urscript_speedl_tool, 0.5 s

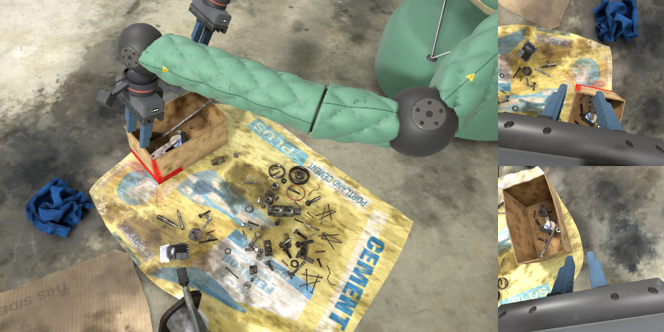R -112 690 901, -38 88 -28, -59 0 81, 22. L -215 682 588, -18 97 -15, -63 0 78, 46. Camera 889, 3 80 60, 100 -4 0

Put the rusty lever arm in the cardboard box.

halt
